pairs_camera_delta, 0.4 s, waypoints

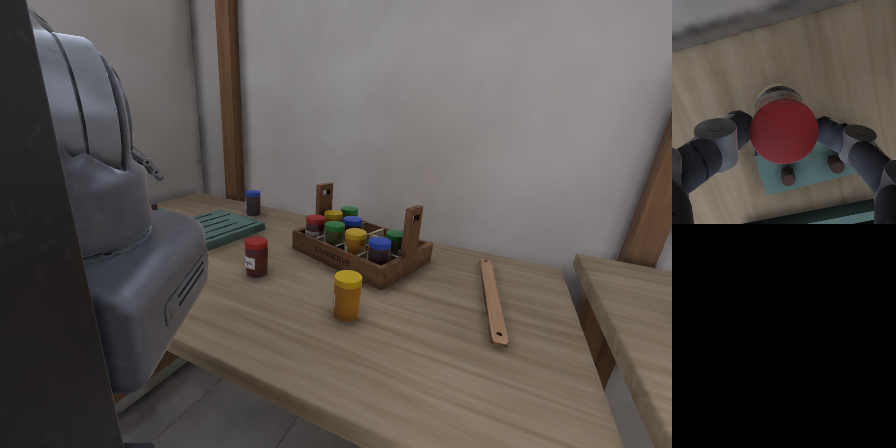R -654 -131 986, -15 86 49, 70 -26 66, 42, tips 0 -34 175, 30 109 169, 0 32 177, -30 109 168. Base. Camera 364, 5 -94 -33

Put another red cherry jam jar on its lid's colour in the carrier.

position x=+47 y=-84 z=-36 rotation rx=-0.6 ry=+4.9 rz=+1.5 grip=-15 thumb thumb_x=+0 thumb_y=+26 thumb_z=-9 index index_x=+0 index_y=-11 index_z=+6 middle middle_x=+0 middle_y=-37 middle_z=-15 ring ring_x=+0 ring_y=-12 ring_z=+7 | base forward=+0 left=+0 turn_left=+0.0
